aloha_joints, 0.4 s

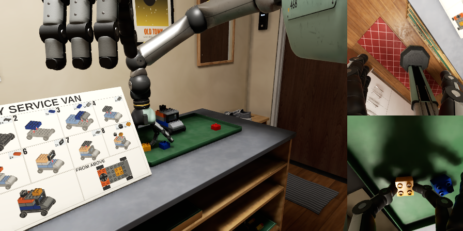R joints 80 46 -111 82 -63 -4 -77, 545 -344 29, -2 -1 -100, -91 -41 2, 25, tips 0 -23 145, 23 97 134, 0 20 146, -23 97 134. L joints 141 44 -121 127 -74 32 -103, 437 205 394, 0 0 -100, 0 -100 0, 126, tips 0 76 145, 23 -74 147, 0 -74 147, -23 -74 147. Torso joints 883. Base. Camera 339 474 397, 11 -95 -29, -99 -10 -4
[2.469, 0.773, -2.120, 2.209, -1.295, 0.550, -1.799, 1.00, 0.000, 0.076, 0.145, 0.023, -0.074, 0.147, 0.000, -0.074, 0.147, -0.023, -0.074, 0.147, 1.397, 0.796, -1.932, 1.435, -1.093, -0.066, -1.342, 0.20, 0.000, -0.023, 0.145, 0.023, 0.097, 0.134, 0.000, 0.020, 0.146, -0.023, 0.097, 0.134, 0.883, 0.000, 0.000, 0.000]

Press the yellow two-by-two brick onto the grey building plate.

[2.469, 0.772, -2.119, 2.210, -1.295, 0.550, -1.797, 1.00, 0.000, 0.076, 0.145, 0.023, -0.074, 0.147, 0.000, -0.074, 0.147, -0.023, -0.074, 0.147, 1.469, 0.867, -1.909, 1.525, -1.169, -0.056, -1.327, 0.08, 0.000, 0.005, 0.132, 0.023, 0.087, 0.140, 0.000, -0.020, 0.123, -0.023, 0.086, 0.141, 0.883, 0.000, 0.000, 0.000]
